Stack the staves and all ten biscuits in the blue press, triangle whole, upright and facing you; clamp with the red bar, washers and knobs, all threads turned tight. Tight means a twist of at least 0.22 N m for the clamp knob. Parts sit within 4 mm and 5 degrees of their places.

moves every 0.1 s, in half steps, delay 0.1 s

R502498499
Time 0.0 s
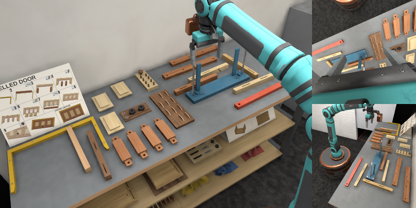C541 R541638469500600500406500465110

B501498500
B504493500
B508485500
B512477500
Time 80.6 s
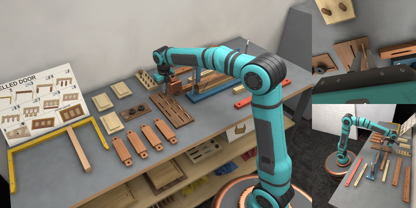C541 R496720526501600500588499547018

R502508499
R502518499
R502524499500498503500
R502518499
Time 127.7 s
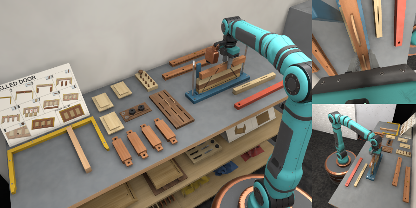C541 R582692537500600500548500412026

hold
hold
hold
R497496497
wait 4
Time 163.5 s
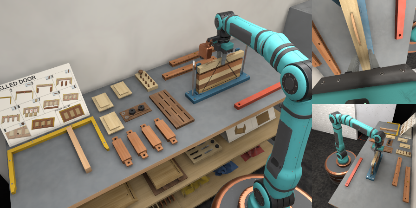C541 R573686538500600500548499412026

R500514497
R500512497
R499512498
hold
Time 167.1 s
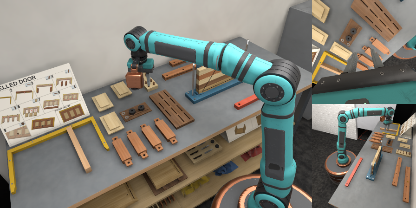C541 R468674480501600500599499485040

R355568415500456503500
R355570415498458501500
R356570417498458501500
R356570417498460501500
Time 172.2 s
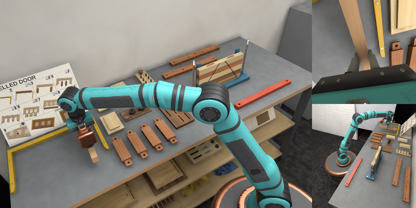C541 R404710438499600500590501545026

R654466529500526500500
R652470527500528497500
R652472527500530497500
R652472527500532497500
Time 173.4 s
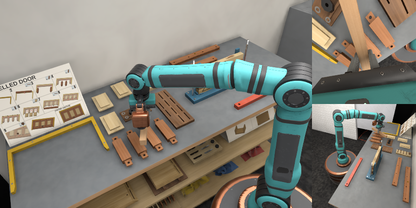C541 R474698451500600500600500495026

R646472538499536498500
R642472543500538500500
R639472549502538499500
R638472554502538499500
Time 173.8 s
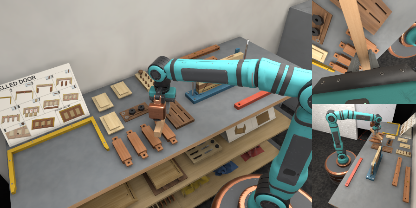C541 R496695458500600500597500476026

R636470561502536499500
R633470566502536499500
R630468572502536499500
R629470577502536499500
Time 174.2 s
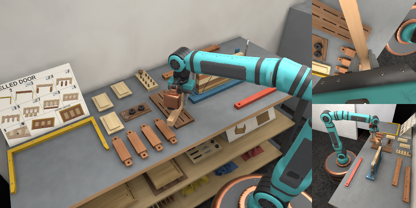C541 R517691467499600500590500457026

R626468583502536499500
R622468588502536499500
R621468592502534499500
R618468595502534499500
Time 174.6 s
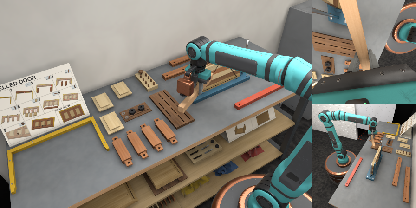C541 R536686480499600500580500440026

R617466598502532499500
R615466602502532499500
R614466603500530497500
R612468607500530497500
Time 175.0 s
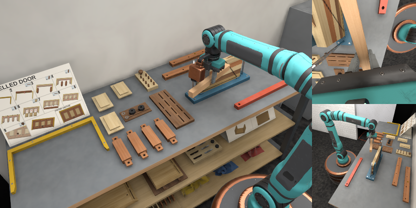C541 R554682495499600500569501427026

R609470612500528497500
R602472620502526499500
R591474625502524499500
R569480624502520499500
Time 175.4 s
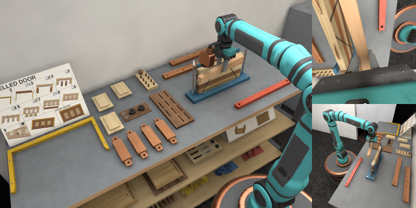C541 R570678512499600499557500418026

R546486618502516499500
R519494598502512499500
R502498574502508499500
R496498545502506499500
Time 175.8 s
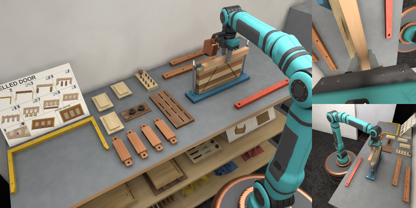C541 R577676530500600499549500413026

R495498522
hold
hold
hold
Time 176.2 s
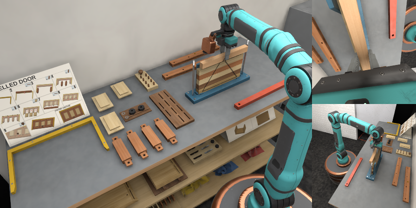C541 R576676534500600500548500412026

hold
hold
hold
R499498496
R497498497
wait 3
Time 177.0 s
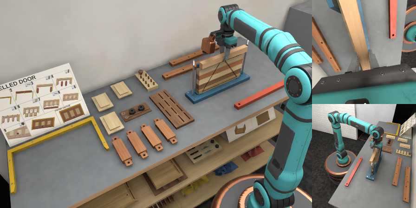C541 R576676534500600500548500412026

hold
R493500511
R488504523500502500500
R483506527
R487508521
R493506511
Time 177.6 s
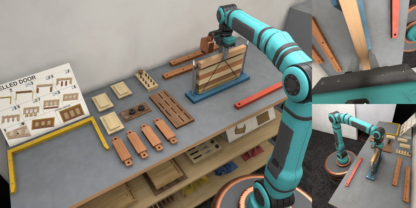C541 R574677537500600500547500412026

R498508504
R500510500
R502514499
R500514497
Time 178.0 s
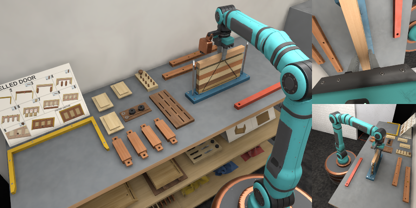C541 R573679538500600500547500412026

R500512497
hold
hold
hold
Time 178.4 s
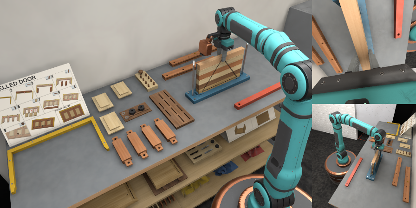C541 R573681538500600500547500412026

hold
R502500499500500500514
hold
hold
hold
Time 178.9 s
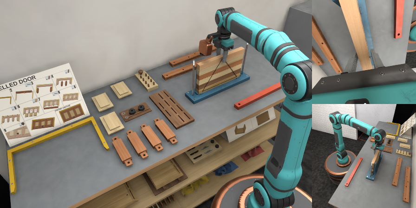C541 R573682538500600500547500412040

R499492498
R499474498
R500448497
R503412497
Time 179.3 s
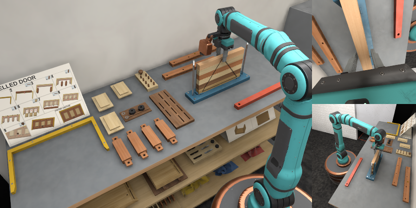C541 R573680538500600500547500412040

R516394492
R549408478
R584446464
R609502453
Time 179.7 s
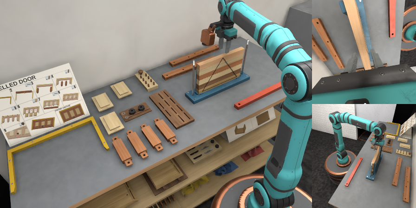C541 R577666537500600500547500412040

R620550450500500500506
R617586450
R614604452
R609612453500498497500
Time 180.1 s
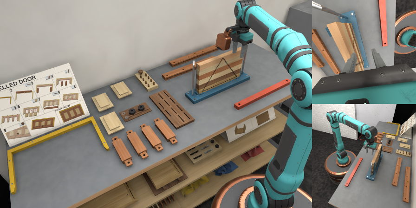C541 R595673530499600500547500412046

R608614455
R605618454
R605618454
R601622455500498500500
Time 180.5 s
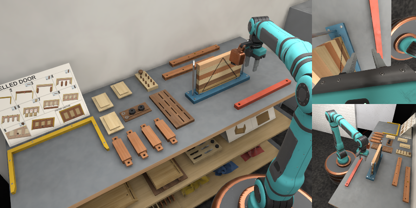C541 R612691523500600500548500412046

R598622458
R586618463
R571606470
R549586478
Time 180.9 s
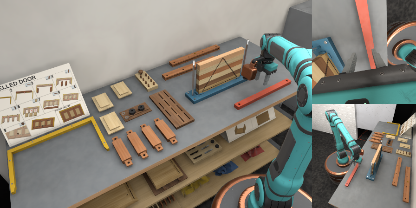C541 R627710517499600500549500413046

R530564486
R514536491
R506518495
hold
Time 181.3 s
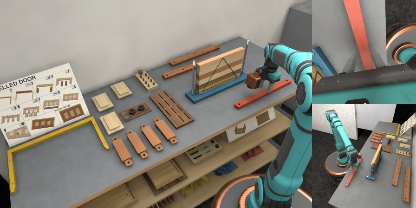C541 R632720515500600500549500413046

R500500497
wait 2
R499510498
R499524498
R499534498
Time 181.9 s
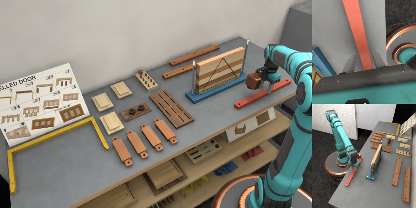C541 R632721515500600500549500413046

R499536498
R500526497
R500516497
R500508497
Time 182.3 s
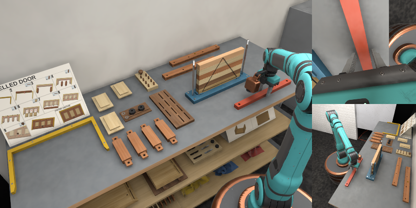C541 R632727515500600500549500413046

hold
hold
hold
R499498498500500500460
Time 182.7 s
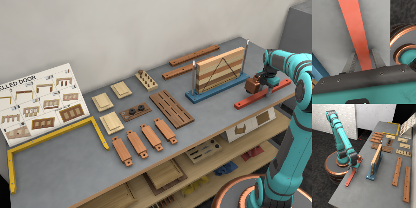C541 R632728515500600500549500413046

R499498498500500500460
R499496498500500500460
R499496498502500499490
R499496498502500499490
R500496497500500500490
R500492497
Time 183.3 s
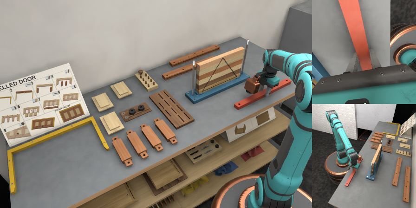C541 R632728515500600500549500413032

R500482497
R499466498
R499446498
R491422502
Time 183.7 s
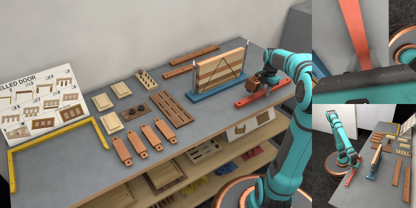C541 R632725515500600500549500413032

R475398508
R456384516
R435376525
R419376531
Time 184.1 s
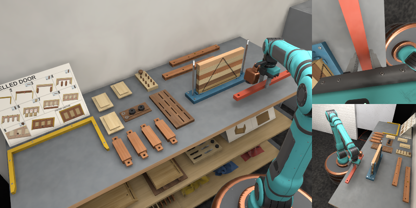C541 R628711517500600500548500413032

R407378535
R403380536
R398382537
R398384537
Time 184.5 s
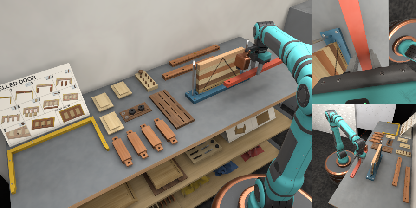C541 R614692522500600500548499412032

R397386539
R397388539
R395388540
R393392540
